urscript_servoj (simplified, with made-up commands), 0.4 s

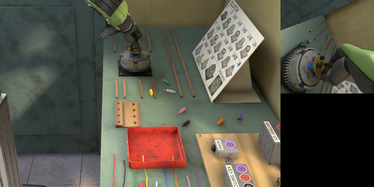R joints -31 56 94 -26 26, 359 -532 108, 11 -52 -85, 99 17 3, 1, tips 16 34 124, 16 57 125, 7 44 67, -10 41 60. Torso joints 917. Base. Camera -1140 -619 814, 85 4 -53, 7 -100 3
servoj([-0.5421, 0.9743, 1.6326, -0.4536, 0.4493])
rq_move(251)
set_thumb([0.016, 0.034, 0.124])
set_index([0.016, 0.057, 0.125])
set_middle([0.007, 0.044, 0.067])
set_ring([-0.010, 0.041, 0.060])
set_torso([0.917])
set_base([0.000, 0.000, 0.0000])

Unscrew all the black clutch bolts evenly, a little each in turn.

servoj([-0.5986, 1.0191, 1.5776, -0.2235, 0.3418])
rq_move(255)
set_thumb([0.017, 0.047, 0.120])
set_index([0.018, 0.046, 0.121])
set_middle([0.007, 0.044, 0.066])
set_ring([-0.010, 0.041, 0.058])
set_base([0.000, 0.000, 0.0005])
